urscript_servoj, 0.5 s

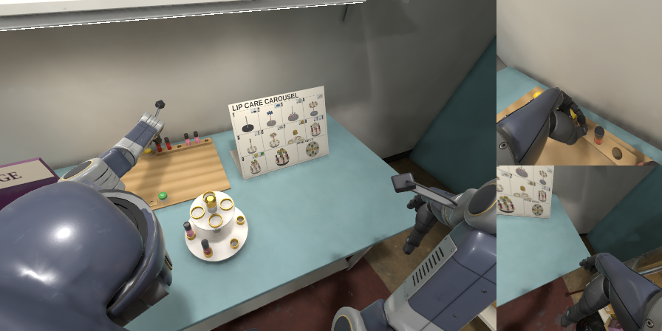R joints -32 43 20 113 -23 -115 -5, 479 -115 256, 0 0 -100, 100 0 0, 96, tips 15 -12 123, 21 106 124, 4 106 125, -13 107 122, -28 104 102. L joints 71 69 -80 35 32 -48 100, 477 782 83, 45 15 -88, 30 -95 0, 5, tips 15 -32 124, 16 -61 125, 6 -43 70, -10 -40 62, -21 -39 56. Torso joints 622. Base. Head 34 45. Camera 101 48 665, 58 39 -71, 56 -83 0
servoj([-0.5576, 0.7579, 0.3453, 1.9773, -0.4092, -2.0077, -0.0838]) # right
rq_move(0) # right
set_thumb([0.015, -0.012, 0.123]) # right
set_index([0.021, 0.106, 0.124]) # right
set_middle([0.004, 0.106, 0.125]) # right
set_ring([-0.013, 0.107, 0.122]) # right
set_little([-0.028, 0.104, 0.102]) # right
servoj([1.2387, 1.2097, -1.3989, 0.6134, 0.5523, -0.8304, 1.7484]) # left
rq_move(242) # left
set_thumb([0.015, -0.032, 0.124]) # left
set_index([0.016, -0.061, 0.125]) # left
set_middle([0.006, -0.043, 0.070]) # left
set_ring([-0.010, -0.040, 0.062]) # left
set_little([-0.021, -0.039, 0.056]) # left
set_torso([0.622])
set_base([0.000, 0.000, 0.0000])
set_head([0.5908, 0.7923])

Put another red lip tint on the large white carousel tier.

servoj([-0.5567, 0.7602, 0.3449, 1.9772, -0.4096, -2.0096, -0.0850]) # right
servoj([1.4111, 1.1953, -1.4493, 1.0000, 0.5681, -0.9044, 1.6687]) # left
rq_move(255) # left
set_thumb([0.016, -0.044, 0.120]) # left
set_index([0.018, -0.050, 0.121]) # left
set_middle([0.006, -0.043, 0.064]) # left
set_ring([-0.009, -0.041, 0.057]) # left
set_little([-0.021, -0.041, 0.052]) # left
set_base([0.000, 0.000, -0.0002])
set_head([0.5919, 0.7924])
